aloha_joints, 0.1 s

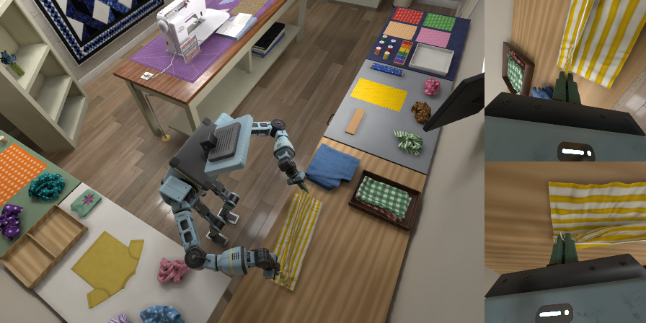R joints 113 46 -80 80 -103 75 -164, 666 -310 100, 34 7 -94, -31 95 -4, 3. L joints 94 48 -69 113 38 -68 -22, 618 200 95, 71 -13 -69, -70 -10 -70, 2. Torso joints 371. Base. Camera 767 -618 1576, -33 46 -82, 87 48 -8
[1.642, 0.835, -1.209, 1.966, 0.666, -1.192, -0.382, 0.02, 1.964, 0.797, -1.394, 1.391, -1.805, 1.312, -2.866, 0.02, 0.371, 0.000, 0.000, 0.000]

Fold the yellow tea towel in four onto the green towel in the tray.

[1.595, 0.847, -1.217, 2.009, 0.604, -1.194, -0.323, 0.00, 1.939, 0.820, -1.406, 1.432, -1.799, 1.319, -2.875, 0.00, 0.371, 0.000, 0.000, 0.000]
